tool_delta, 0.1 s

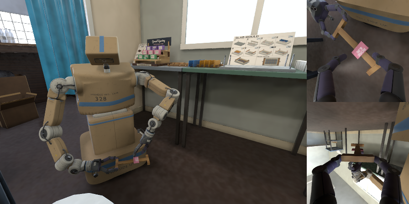R -245 653 703, 97 10 20, -20 0 98, 73, tips 0 -46 146, 0 44 146. L -102 598 730, -46 89 -10, 51 35 78, 65, tips 0 45 146, 0 -36 146. Base. Camera 897, 0 32 95, 100 1 0

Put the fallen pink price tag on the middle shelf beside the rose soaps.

R500500500500500500485t500525496i500464492 L498503499507508485497t500496499i500496500 B500500500
